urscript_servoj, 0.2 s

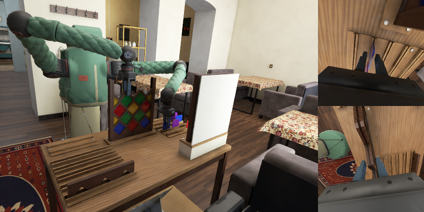R joints 122 17 -111 98 -61 76 153, 716 96 284, 0 0 -100, 99 15 0, 30. L joints 106 60 -117 110 -90 79 147, 721 384 51, -1 9 -100, -99 -15 0, 24. Torso joints 524. Base. Camera 1700 -283 554, -81 50 -31, 50 86 8
servoj([2.1344, 0.2911, -1.9405, 1.7161, -1.0591, 1.3243, 2.6776]) # right
rq_move(186) # right
servoj([1.8444, 1.0493, -2.0361, 1.9185, -1.5750, 1.3824, 2.5695]) # left
rq_move(199) # left
set_torso([0.524])
set_base([0.000, 0.000, 0.0000])

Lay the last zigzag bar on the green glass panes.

servoj([2.1360, 0.2885, -1.9423, 1.7155, -1.0610, 1.3266, 2.6785]) # right
rq_move(166) # right
rq_move(251) # left
set_base([0.000, 0.000, -0.0001])
